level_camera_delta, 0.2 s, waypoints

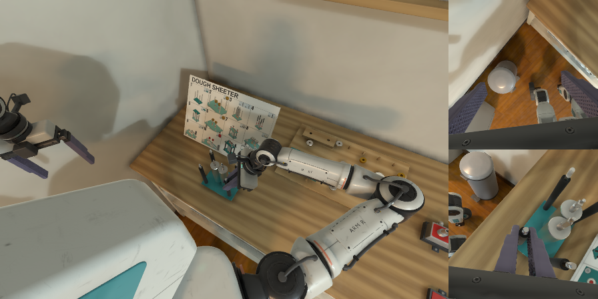R -66 763 342, -53 85 3, 5 0 100, 15. L -523 542 322, 0 100 0, 95 0 30, 128. Base. Camera 890, -8 84 54, 100 10 0

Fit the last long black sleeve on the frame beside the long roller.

R500501500500500500485 L500500500 B500500500
